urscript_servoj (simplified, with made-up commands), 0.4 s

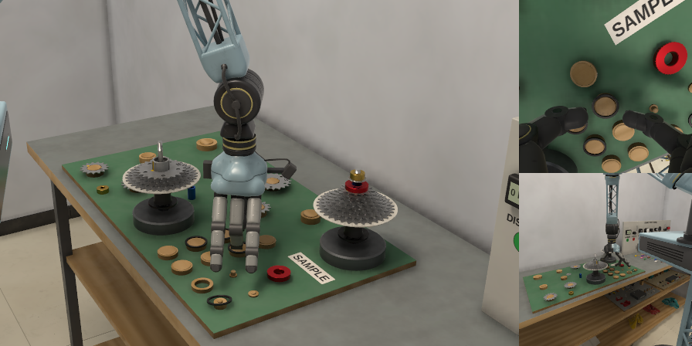R joints -40 48 -20 120 47 20 88, 556 210 46, -1 -1 -100, -29 -96 1, 44, tips 0 -35 158, 30 125 156, 0 33 160, -30 124 157. Torso joints 602. Camera 300 -976 740, 22 88 -42, 97 -24 1
servoj([-0.6987, 0.8345, -0.3473, 2.1007, 0.8127, 0.3492, 1.5397])
rq_move(181)
set_thumb([0.000, -0.035, 0.158])
set_index([0.030, 0.125, 0.156])
set_middle([0.000, 0.033, 0.160])
set_ring([-0.030, 0.124, 0.157])
set_torso([0.602])

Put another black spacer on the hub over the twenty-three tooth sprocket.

servoj([-0.6674, 0.8679, -0.3076, 2.0908, 0.8365, 0.3114, 1.5150])
rq_move(180)
set_thumb([0.000, -0.036, 0.159])
set_index([0.030, 0.124, 0.157])
set_ring([-0.030, 0.125, 0.158])
